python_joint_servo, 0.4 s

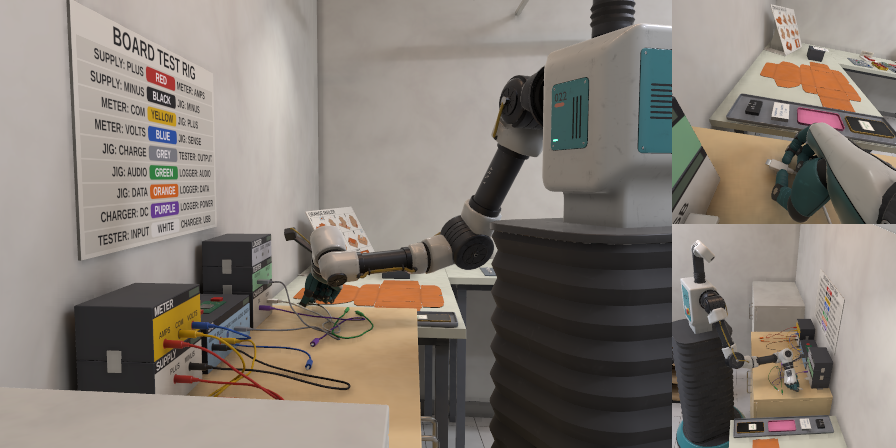R joints 3 29 82 -15 -90 135, 369 -570 882, 35 -27 -90, -62 -79 0, 2, tips 18 34 106, 19 58 108, 6 45 63, -10 42 57, -22 41 52. Torso joints 449. Base. Camera 699 767 1198, -29 -95 -8, -96 29 -1
arm.servo_j([0.055, 0.515, 1.433, -0.254, -1.570, 2.353])
arm.gripper.move(0.002)
arm.move_thumb(0.018, 0.034, 0.106)
arm.move_index(0.019, 0.058, 0.108)
arm.move_middle(0.006, 0.045, 0.063)
arm.move_ring(-0.010, 0.042, 0.057)
arm.move_little(-0.022, 0.041, 0.052)
torso.move(0.449)
base.move(0.000, 0.000, 0.000)

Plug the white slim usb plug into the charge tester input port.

arm.servo_j([0.079, 0.529, 1.572, -0.253, -1.680, 2.255])
arm.gripper.move(0.000)
arm.move_thumb(0.018, 0.037, 0.105)
arm.move_index(0.019, 0.054, 0.106)
arm.move_ring(-0.011, 0.043, 0.056)
arm.move_little(-0.021, 0.041, 0.051)
